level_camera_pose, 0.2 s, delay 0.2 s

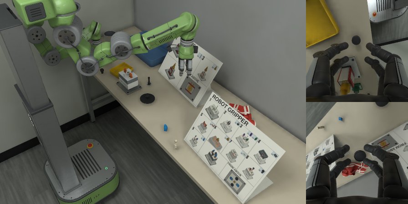R 149 801 1101, 0 100 0, 0 0 100, 30, tips 19 -23 147, 18 23 147, -18 22 146, -18 -23 147. L -359 1049 1534, 0 100 0, -94 0 -35, 38, tips 18 27 147, 18 -27 147, -18 -27 147, -18 27 147. Base. Camera 1124, 0 68 74, 100 1 0
R537700525500600500500500600030t500500500i500500500m500500500r500500500 L410762634500600500406500465038t500500500i500500500m500500500r500500500 B500500500

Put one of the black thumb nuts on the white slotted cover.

R538701526500600500500500600030 L411762634499600500406499465038t500499500i500501500m500501500r500499500
